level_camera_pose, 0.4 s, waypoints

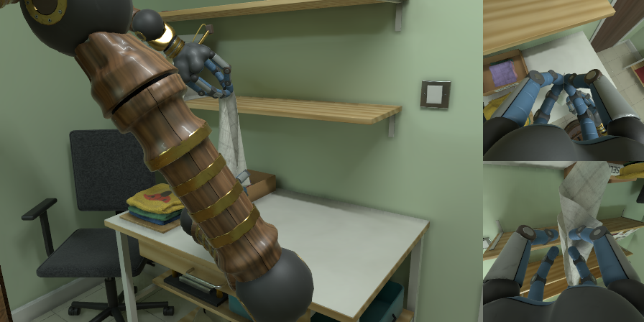R -33 405 1159, 30 3 95, -66 -71 24, 35, tips 0 -28 179, 28 0 179, 0 27 179, -28 0 179. L -52 138 1227, 69 67 28, 72 -58 -37, 3, tips 0 13 176, 11 1 175, 2 -10 175, -10 3 174. Base. Camera 617, -1 28 96, 100 4 0
R492601540530503595434429524035t500500500i500500500m500500500r500500500 L487534557569567528572442463003t500500500i500500500m500500500r500500500 B500500500

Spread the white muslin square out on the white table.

R495601544530504595434429524035 L487534557569567528572442463000t500484489i474500482m498525482r524497482
